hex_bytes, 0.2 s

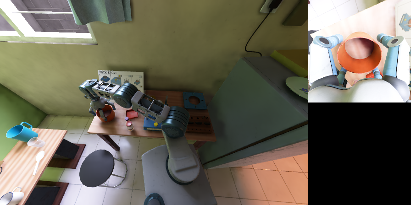R -390 702 454, 0 100 0, 93 0 36, 126, tips 0 -72 157, 74 0 158, 0 73 157, -74 0 158. Base. Head -11 52. Camera 771, 0 79 61, 100 0 0

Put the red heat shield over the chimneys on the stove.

7FE7FD82580080080044E8008288007DB8007FF8007DE8008258007FF800800800800800
